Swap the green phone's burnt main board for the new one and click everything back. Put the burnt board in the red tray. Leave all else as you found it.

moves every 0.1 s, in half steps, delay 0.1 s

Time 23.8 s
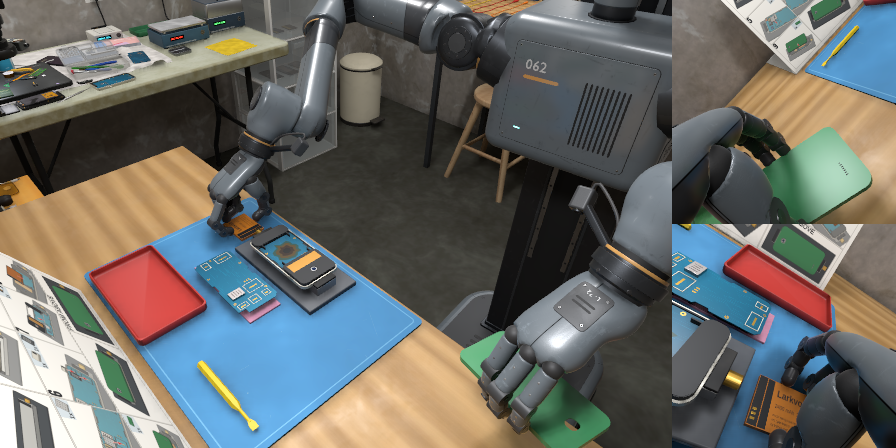C538 R458637427507600494417502445026t516517608i527575609m506545564r486543557e504562526 L549611327500600501589500546068t518494624i527410625m506410624r484410621e660569336

R503460495499496502500t500495503i500506503m500499503r500499503
R516448482501478503500t501496504i501506504m500499507r500498506 Lt500487499i500506500r499502500
R533448464502454501500m500499507r500497507
R549464446502430501500m500500506r500499506
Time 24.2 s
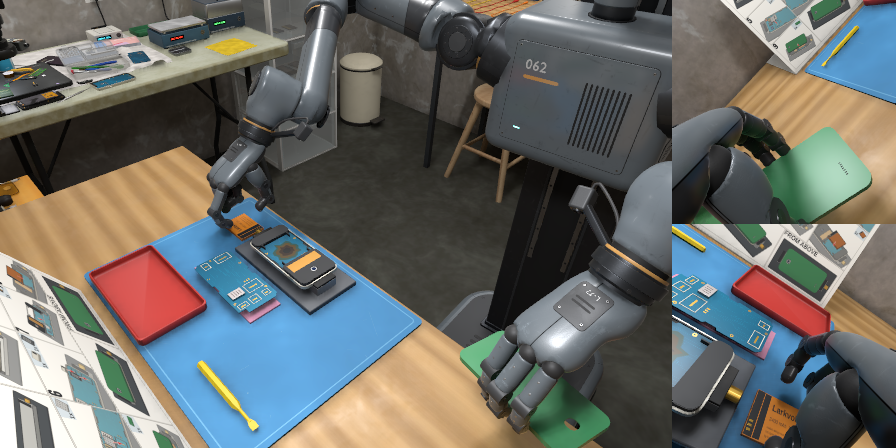C538 R460628424506600494423501436033t517512611i527581613m506543569r487541561e505557526 L549611328500600500589500546068t518494624i528410625m506410624r484410621e660569336

R559486433500414500500m500500504
R563498426500408500500m500500503r500500502
R564500424500406500500
R564500424498406499500r500500501
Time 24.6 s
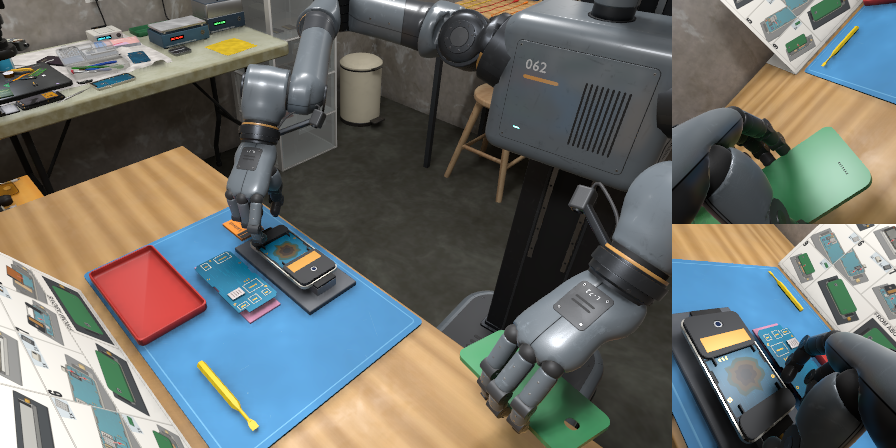C538 R474625408507600500483501401034t517512612i527582613m506543574r487540566e498570518 L549611328500600500589500546068t518494623i528410625m506410624r484410621e660569336

R566500425499406497500r500500501 Lt499487500i500507500r499502500
R559502433499414497500
R548504443499426497500
R534508462499450497500 Li501506501r499502500
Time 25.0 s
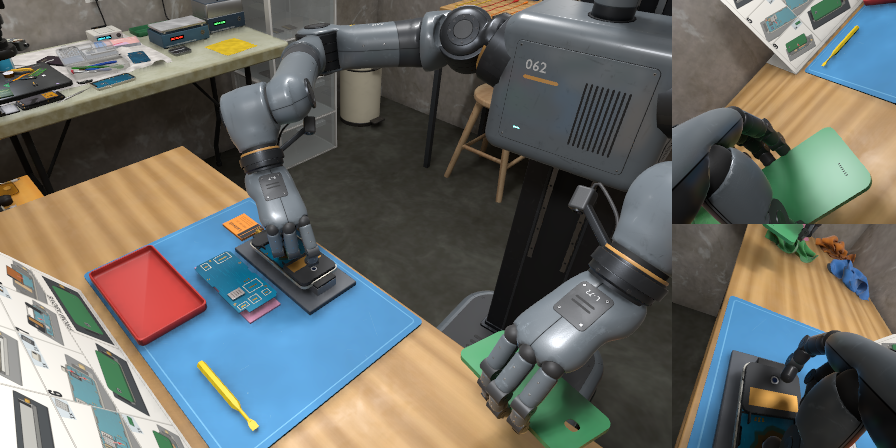C538 R487626394507600504545501411034t517512612i527582613m506543574r487540567e491585498 L549611327500600500589500546068t517494623i527411625m506410624r484410621e660569336

R521510477499472497500
R510508492500488500500
R501504498500496500500
hold
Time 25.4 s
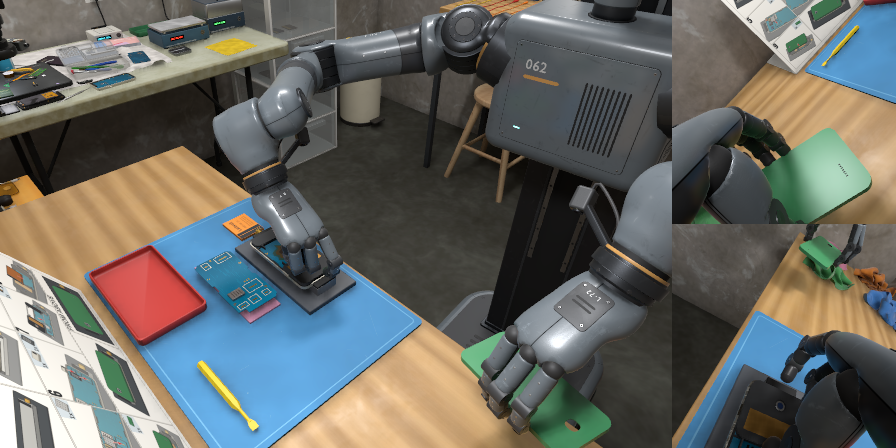C538 R490627391507600505557500418034t517512612i527582613m506543574r487540567e491587492 L549611327500600500589500546068t517494623i527410625m506410624r484410621e660569336

hold
R499504502
R498510503
R498514503
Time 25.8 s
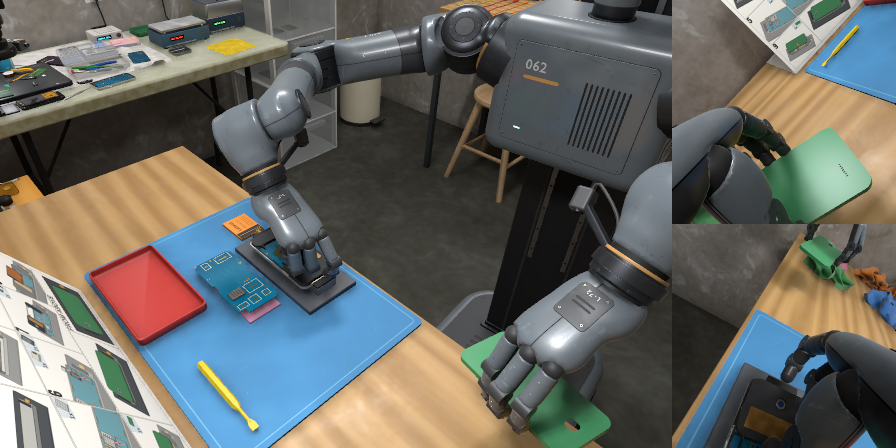C538 R489629391508600505557500418034t517512612i527582613m506543574r487540567e491588493 L549611327500600501589500546068t517494623i527410625m506410624r484410621e660569336

R499514502e500494504
Re501498503
R500506500500502500500
Rt500499501
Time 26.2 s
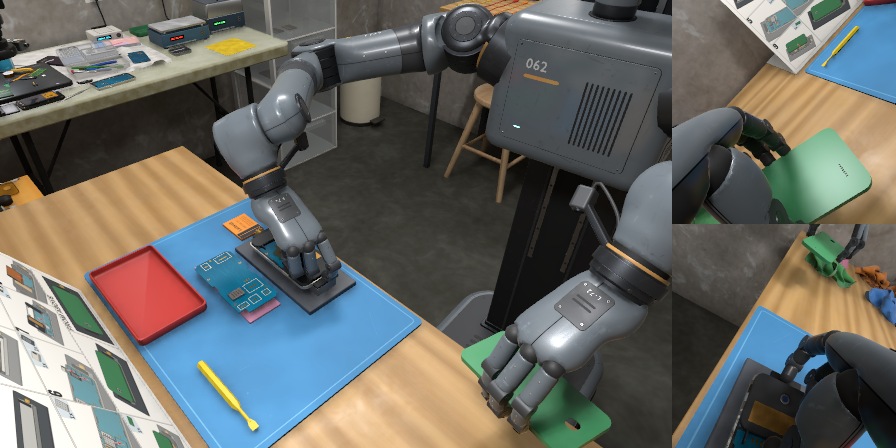C538 R489630391507600505556500417034t517512611i527581613m506543574r487540567e491587493 L549611328500600500589500546068t517494623i527410625m506410624r484410621e660569336

hold
Ri500497496
Rt500499500i500495496 Lt502486500i501506500r499502501
Rt499500500i500495497 Li501506500r499502501
Rt499500500i500496499
Rt500502500i500499500 Li500506500r499501500
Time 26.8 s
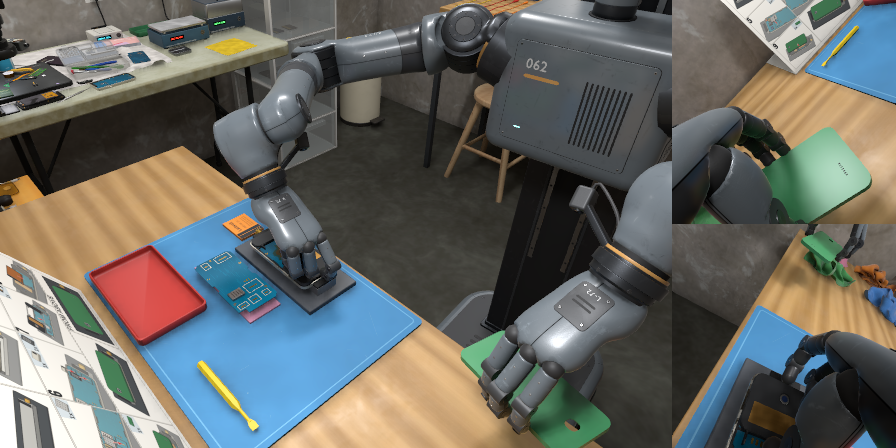C538 R489630391507600505556500417032t517512611i527577610m506543574r487540567e491588493 L549611328500600501589500546068t518494624i528410625m506410625r484410621e660569336

Rt500505499i500497499m500500499r500500498
Rm500500498r500500497
Rt501506499i500496499m500500497
Rr500500498 Lt500487499i501507500r499501500
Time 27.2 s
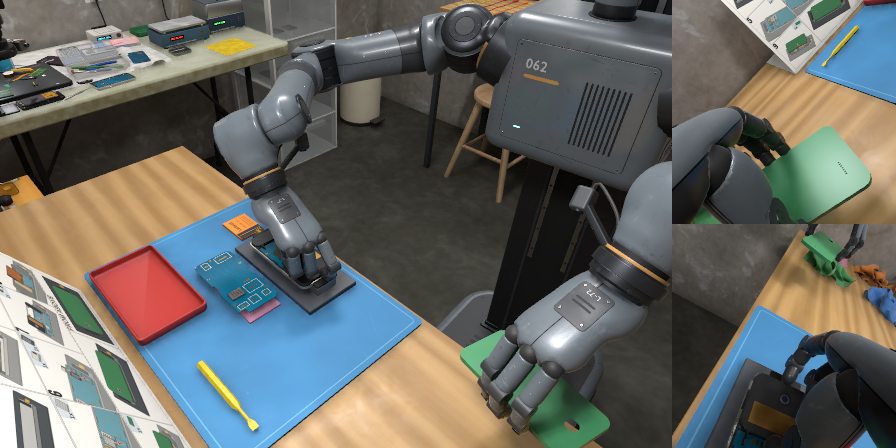C538 R489630391507600505556500417030t517513610i527577609m506543572r487540564e491588493 L549611328500600501589500546068t518494624i528410625m506410625r484409621e660569336

Rm500500498
Rt500504499
hold
R499502502 Lt500487500i501506501r499501500
R499498502 Li501506501r499501500
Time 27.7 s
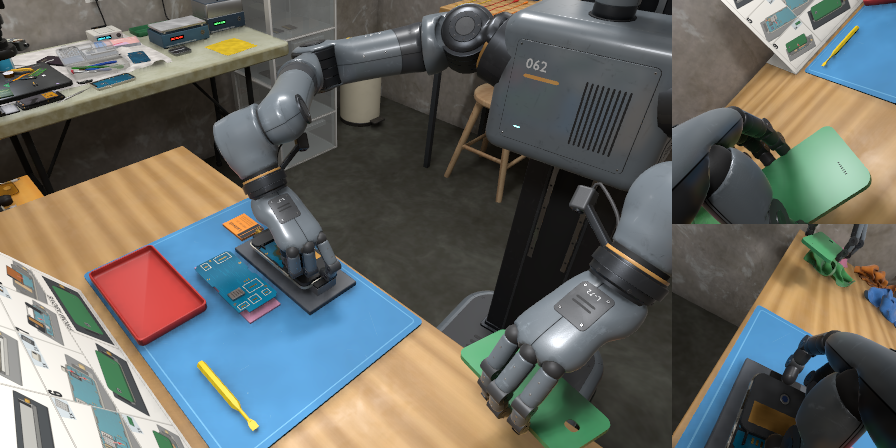C538 R489630391507600505556500417030t517513610i527577609m506543571r487540563e491588493 L549611328500600501589500546068t517494623i528410624m506410625r483409621e660569336

Li501507501r499501500
R500498500 Li501507500r499502500
hold
R500498500t501504500i500495498m500500499r500501499
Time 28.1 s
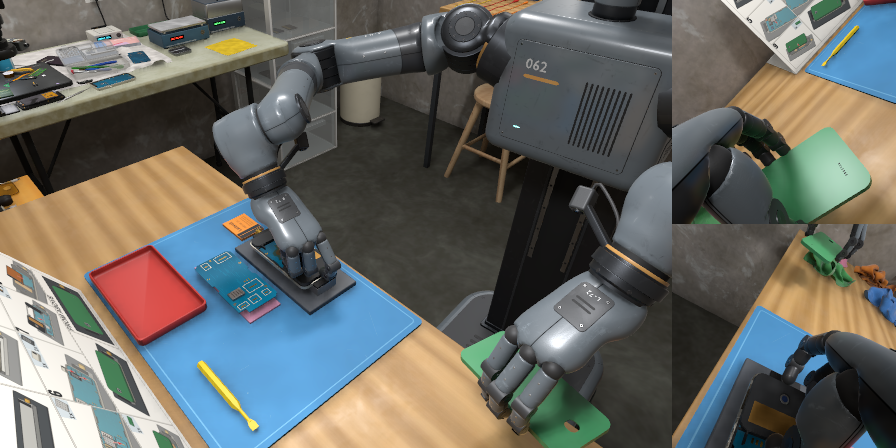C538 R489630391508600505556500417030t517514609i527577609m506543571r487540563e491588493 L549611327500600501589500546068t517494623i527410625m506410625r483409621e660569336

Rt501505500i500494498r500501498 Li501506500r499502500
R500496500m500500498 Li501506500r499502500
Rt501506499i500493497r500500498 Li501506501r499502500
Rt501507499i500492497m500501498 Li501506501r499502500
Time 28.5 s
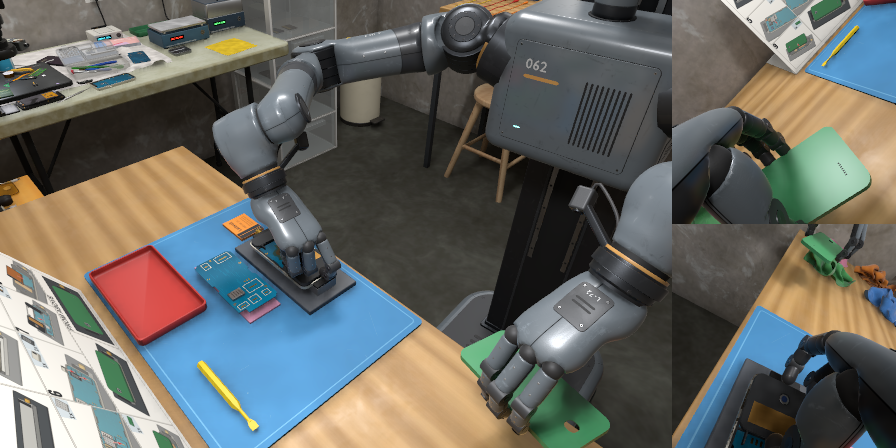C538 R489630391507600505556500417030t517514610i527577609m506543569r487541561e491588493 L549611327500600501589500546068t517494623i528410625m506410625r484409621e660569336

Rt501508499m500501498 Li501507501r499502500
Lt501487500i501507500r499502500
R500496500t501509499i499490497m500500498r500501498 Li501507500r499502500
Li501506500r499502500
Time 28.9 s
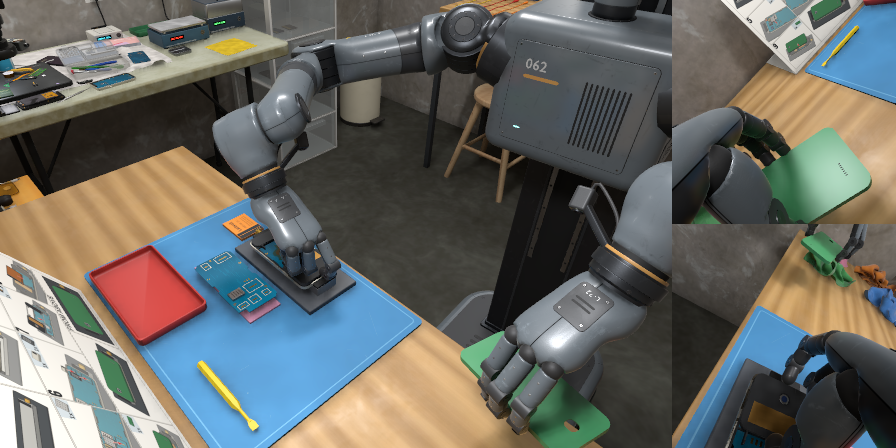C538 R489629391507600505556500417030t517514610i527577609m506544567r487542560e491587493 L549611327500600501589500546068t517494624i527410625m506410625r484410621e660569336

Rt501511498i499489496m500500498r500501498 Li501506500r499502500
R501500503 Li501506500r499502500
R499498502 Li501506500r499502500
R500498500 Li501506501r499502500
R500496500 Li501507501r499502500
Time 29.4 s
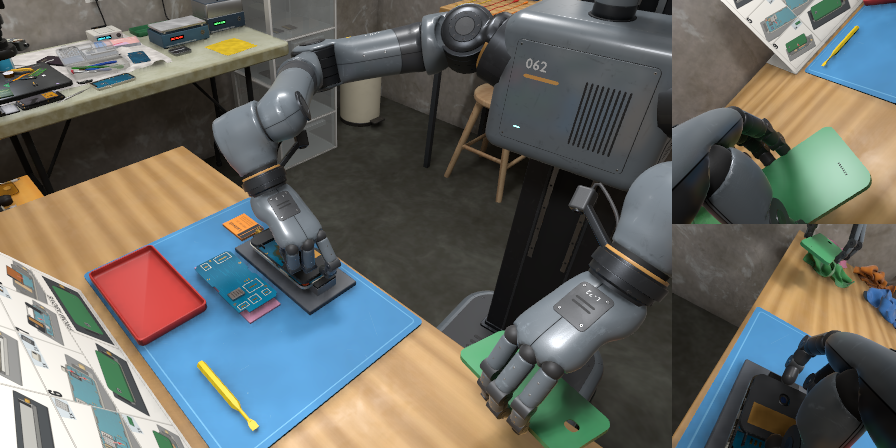C538 R489629391507600505556500417030t517514610i527577609m506544565r487542558e491587493 L549611327500600501589500546068t517494624i528410625m506410625r484410621e660569336

R500494500 Li501507501r499502500
R500488500t502512498i499489496m500501499r500500499 Li501507500r499502500
R501484498500502500500 Li501507500r499502500
R500482484499516502500 Li501506500r499502500
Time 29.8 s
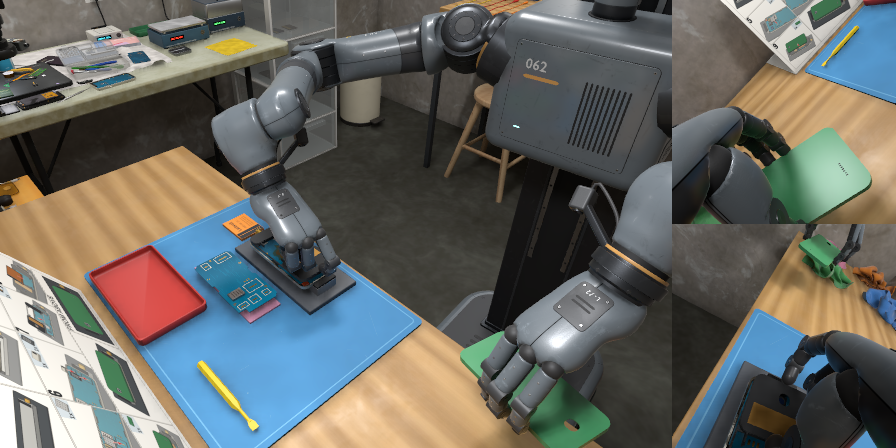C538 R489627391508600505556500417031t517514610i527577609m506545564r486542557e491587493 L549611327500600501589500546068t517494624i527410625m506410625r484410621e660569336

R499486467499536502500 Li501506500r499502500
R500492446501560503500 Li501506500r499502500
R500498430500576504500 Li501507500r499502500
R500498423498584503500 Li501507501r499502500
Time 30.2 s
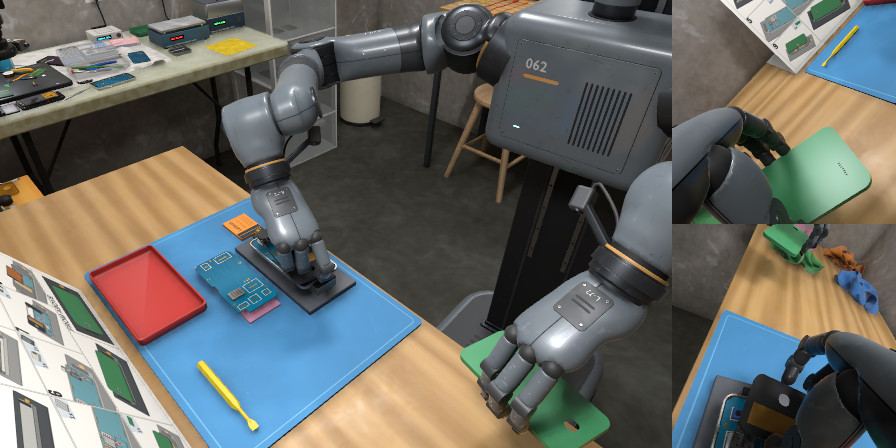C538 R489625383507600503526501404031t517514610i527577609m506545564r486542557e490586491 L549611328500600500589500546068t517494624i528410625m506410625r484410621e660569336

R502500419498588503500 Li501506501r499502500
R502500419498588503500 Li501506500r499502500
R500500418496588502500 Li501507500r499502500
R499502420497588501500 Li501507500r499502500
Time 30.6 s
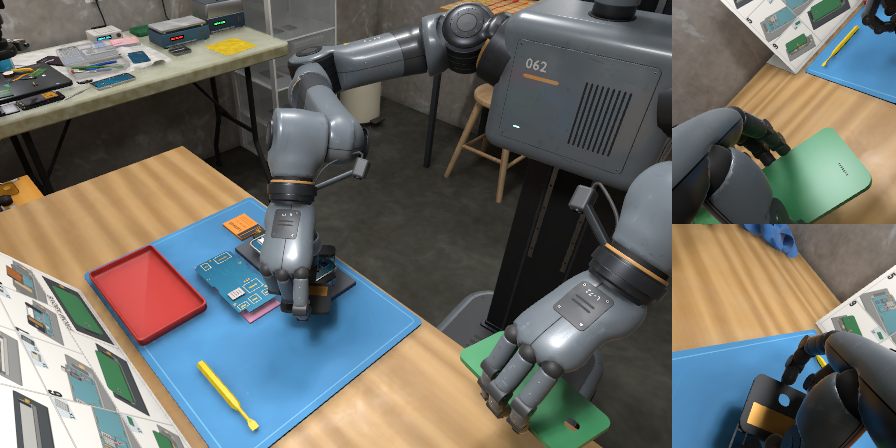C538 R489624366507600498464501407031t517514610i527577609m506545564r486542557e491591477 L549611328500600500589500546068t517494624i528410625m506410625r484410621e660569336

R500510423497584501500 Li501506500r499502500
R502530438497568501500 Li501506500r499502500
R500548461497544501500 Li501506500r499502500
R499550483499522502500 Li501507501r499502500
